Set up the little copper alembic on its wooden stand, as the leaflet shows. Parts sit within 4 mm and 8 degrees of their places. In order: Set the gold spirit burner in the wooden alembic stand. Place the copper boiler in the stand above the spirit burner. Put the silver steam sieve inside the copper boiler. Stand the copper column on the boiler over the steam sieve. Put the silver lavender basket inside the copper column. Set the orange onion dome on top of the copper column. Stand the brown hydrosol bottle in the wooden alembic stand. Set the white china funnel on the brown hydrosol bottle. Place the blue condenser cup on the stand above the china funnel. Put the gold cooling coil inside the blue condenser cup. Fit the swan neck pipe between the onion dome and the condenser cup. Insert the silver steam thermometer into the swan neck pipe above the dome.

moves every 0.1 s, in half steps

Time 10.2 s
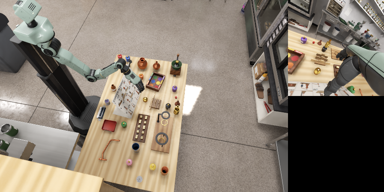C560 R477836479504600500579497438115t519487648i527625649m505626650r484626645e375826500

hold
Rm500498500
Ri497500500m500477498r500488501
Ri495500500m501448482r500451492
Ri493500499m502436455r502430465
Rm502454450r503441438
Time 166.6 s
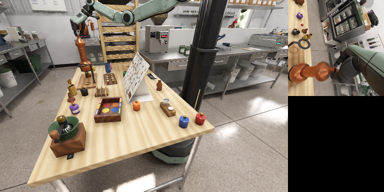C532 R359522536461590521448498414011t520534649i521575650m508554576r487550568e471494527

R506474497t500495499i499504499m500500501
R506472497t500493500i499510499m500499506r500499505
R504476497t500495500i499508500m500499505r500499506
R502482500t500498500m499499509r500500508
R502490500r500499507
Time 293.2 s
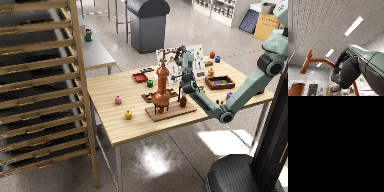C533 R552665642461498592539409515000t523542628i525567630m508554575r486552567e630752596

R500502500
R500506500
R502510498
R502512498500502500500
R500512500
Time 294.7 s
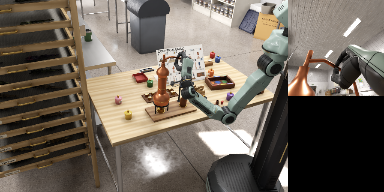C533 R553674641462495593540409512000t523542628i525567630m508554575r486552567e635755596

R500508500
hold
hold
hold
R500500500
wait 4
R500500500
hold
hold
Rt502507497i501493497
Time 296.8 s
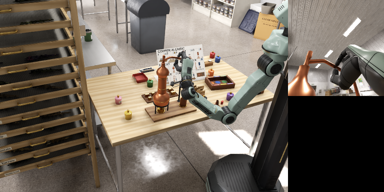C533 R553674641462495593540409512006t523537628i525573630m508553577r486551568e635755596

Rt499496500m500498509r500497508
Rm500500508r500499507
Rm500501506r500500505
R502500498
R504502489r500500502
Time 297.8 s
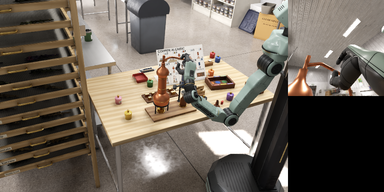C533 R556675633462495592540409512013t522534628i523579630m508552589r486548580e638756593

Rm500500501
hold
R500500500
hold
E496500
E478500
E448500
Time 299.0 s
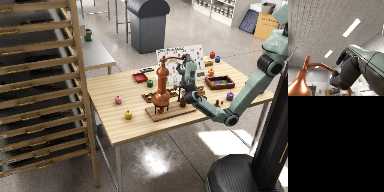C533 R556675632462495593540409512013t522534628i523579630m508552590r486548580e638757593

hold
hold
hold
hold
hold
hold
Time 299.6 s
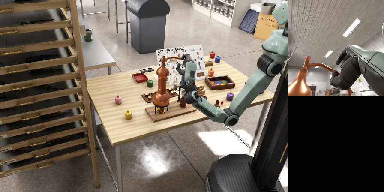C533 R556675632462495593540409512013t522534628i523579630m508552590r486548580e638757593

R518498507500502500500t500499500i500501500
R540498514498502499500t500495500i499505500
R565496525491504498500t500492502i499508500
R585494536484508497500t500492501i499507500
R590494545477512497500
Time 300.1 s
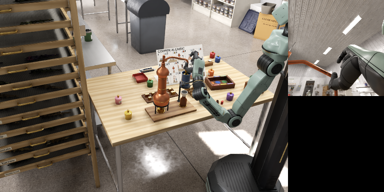C533 R572675638466504594539410518025t522525629i522587630m508552590r486548580e644760594

R585494554471514497500t500498499
R573494565468516497500
R561494573467516496500
R550494585467516499500
R541494595469516500500
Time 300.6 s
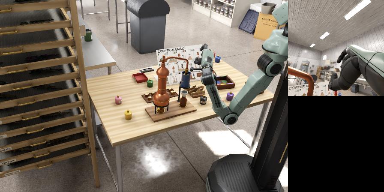C533 R591674659479533592541418539026t522524628i522588630m508552590r486548580e639757598

R533496602470516499500
R525498606472514500500
R519500606475514503500
R518502608477512502500
R516506606479512504500
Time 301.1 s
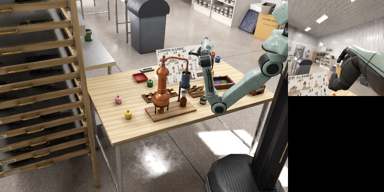C533 R597676687489555583548429552026t522524628i522588630m508552590r486548580e625749614

R516508606481510505500
R518510608482510503500
R518514608482510503500
R522518606482508506500
R526524604484508507500
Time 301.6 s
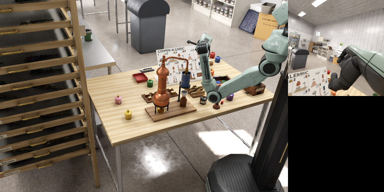C533 R603681716494568573555442559026t522524628i522588630m508552590r486548580e623741636

R533530599485508509500
R535534596487508510500
R541538593488506511500
R546544589488506511500
R548548586490506510500
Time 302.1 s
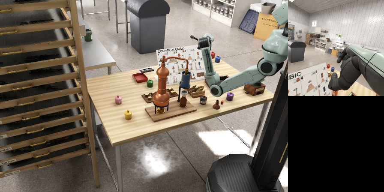C533 R614692741492576564564455562026t522524628i522588630m508552590r486548580e632739652

R550550585491506511500
R552552581491506511500
R554554580491506511500
R551554580493504512500
R551552580493504512500
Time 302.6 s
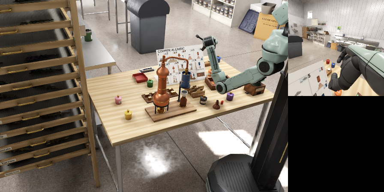C533 R627706762486580558571467563026t522524628i522588630m508552590r486548580e645740662

R551554583493506512500
R551554583493506512500
R549554582493504512500
R548556580494504513500
R549560579496506515500
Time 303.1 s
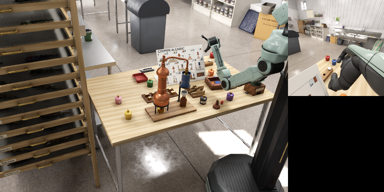C533 R640722784479582553576480561026t522524628i522588630m508552590r486548580e656738671

R549564576497506516500
R548568570500506516500
R549572563502504517500
R548578558503504518500
R548584555505506517500
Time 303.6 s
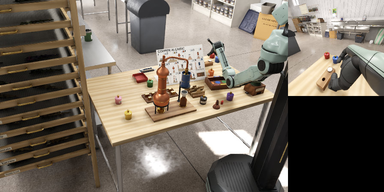C533 R652741802469578554581492558026t522524628i522588630m508552590r486548580e666737675

R546588551507506516500
R542588547507504516500
R530578540507504514500
R519564534507504511500
R507542523
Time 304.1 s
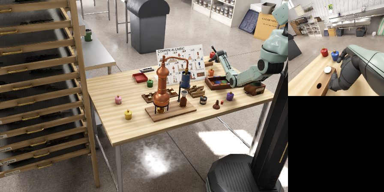C533 R660761814462571559583499555026t522524628i522588630m508552590r486548580e673737677

R500520513
R498508506502500501500
hold
hold
hold
hold
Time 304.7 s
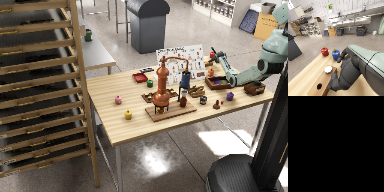C533 R660763815461570559583499555026t522524628i522588630m508552590r486548580e673736677

R495502506
R490508515
R483512525
R480516530497502500500
R480520528
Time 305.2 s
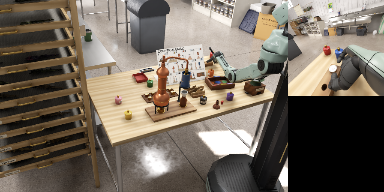C533 R656766821461571559584500555026t522524628i522588630m508552590r486548580e671730682

R485518521500500500500
R493512512
R498506506
R499502502
hold
hold
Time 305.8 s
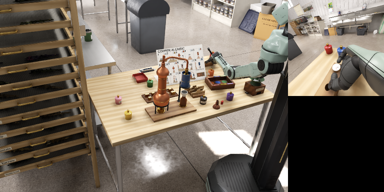C533 R654769824461571559583500555026t522524628i522588630m508552590r486548580e669725686

Rt500503500i500497500
Rt500505500i500495500
Ri500499500
Rt500504500i500501500
hold
hold
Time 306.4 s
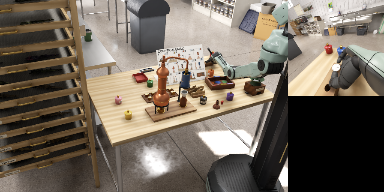C533 R654769823461571559583500555020t523530628i522587631m508552590r486548580e669725686

Rt500502500
hold
hold
Rt500502500
hold
hold
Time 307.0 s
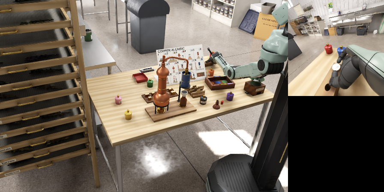C533 R654769823461571559584500555019t523532628i522587631m508552590r486548580e669725686

Rt499500500
Rt499499500i500497499m500500499r500500499
Rm500500496r500500497
Rt500499500r500500496
Rm500500496
Rt500501500m500500497r500501497
Rm500500497
Rr500501498
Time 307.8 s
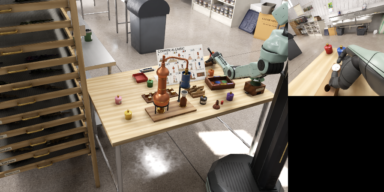C533 R654769823461571559584500555019t523531629i522586630m508553583r486549574e669725686

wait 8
Ri500499500
hold
hold
R500494500
R500486500t500502499
R500474500t499501499i500498499
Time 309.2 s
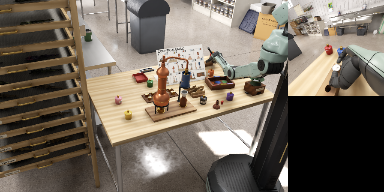C533 R654767824461571559584500555018t523532628i522585630m508553583r486550573e669725686

R500468500t500501500
R500476500t500501500i500498500m500500499r500500499
Rt500499501i500499501m500500507r500499506
Rt500502501i501496501
Rt500503500i501496500
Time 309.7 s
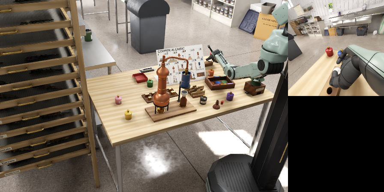C533 R654763824461571559584500555015t522533629i523581630m508552589r486548579e669725686

Ri501495500r500500502
Rt500502500i500495500
Ri500495500
Rt500502500i500495500
Rt500502500i501495500
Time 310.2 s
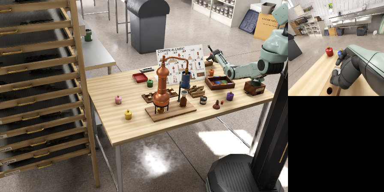C533 R654763824461571559584500555007t523537629i524574630m508552590r486548580e669725686

Rt500503500i501495500
Rt500503500i501495500
Ri500495500
Rt499503500i500495500
Rt499504500i500495500
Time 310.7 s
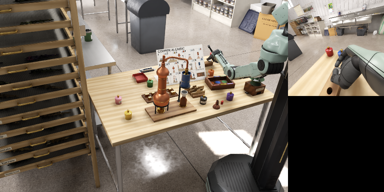C533 R654763824461571559584500555000t522541629i525566631m508552590r486548580e669725686

Rt500504500i501496500
Rt500502500i499505500
Rt500497500i499509500
Rt500493500i498512500
Rt500490500i498511500
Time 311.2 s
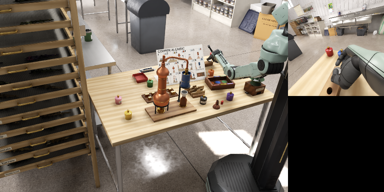C533 R654763824461571559584500555005t522539629i524574631m508553590r486548580e669725686

Rt500489500i498511500
Rt500489500i499511500
Rt500491500i499508499
hold
Ri500502500
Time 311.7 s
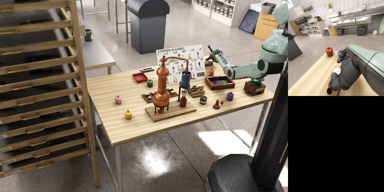C533 R654763824461571559584500555026t522525629i522588630m508553590r486548580e669725686

hold
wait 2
R500508500
R497516500
R497520500
R499520502500498500500
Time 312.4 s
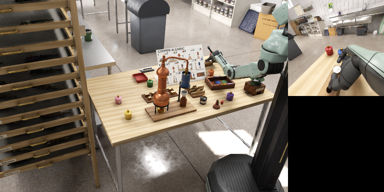C533 R654766824461571559583500555026t522525629i522588630m508553590r486548580e669725686

R500516500
R500510500
hold
hold
hold
Rt500504500i500496500
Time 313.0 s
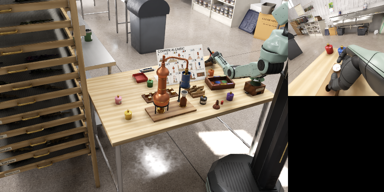C533 R654768824461571558583500556026t522525629i522588630m508553590r486548580e669724687

Rt500505500i500495500
Ri500495500
Rt500503500i500495500
Ri500495500
Rt500502500i500495500
